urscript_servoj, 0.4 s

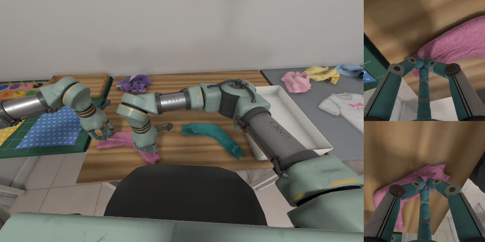R joints 81 -9 -93 95 -134 108 81, 353 148 823, 0 0 -100, -98 18 0, 3, tips 0 -7 148, 8 7 148, -9 6 148. L joints 76 68 -85 117 -131 102 -58, 409 356 822, 0 0 -100, 25 -97 0, 2, tips 0 8 148, 8 -6 148, -8 -6 147. Torso joints 305. Base. Head 3 52. Camera 101 7 1333, 62 3 -79, 5 -100 0
servoj([1.4126, -0.1555, -1.6314, 1.6664, -2.3318, 1.8794, 1.4127]) # right
rq_move(249) # right
set_thumb([0.000, -0.007, 0.148]) # right
set_index([0.008, 0.007, 0.148]) # right
set_middle([-0.009, 0.006, 0.148]) # right
servoj([1.3201, 1.1820, -1.4864, 2.0413, -2.2865, 1.7852, -1.0158]) # left
rq_move(251) # left
set_thumb([0.000, 0.008, 0.148]) # left
set_index([0.008, -0.006, 0.148]) # left
set_middle([-0.008, -0.006, 0.147]) # left
set_torso([0.305])
set_base([0.000, 0.000, 0.0000])
set_head([0.0490, 0.9002])

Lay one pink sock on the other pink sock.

servoj([1.3824, -0.1704, -1.6518, 1.6833, -2.3577, 1.8698, 1.4522]) # right
rq_move(245) # right
set_thumb([0.000, 0.009, 0.139]) # right
set_index([-0.011, -0.006, 0.135]) # right
set_middle([0.010, -0.006, 0.135]) # right
servoj([1.2782, 1.2113, -1.4920, 2.0735, -2.2989, 1.7422, -0.9877]) # left
rq_move(245) # left
set_thumb([0.000, -0.009, 0.139]) # left
set_index([-0.011, 0.006, 0.135]) # left
set_middle([0.009, 0.005, 0.136]) # left
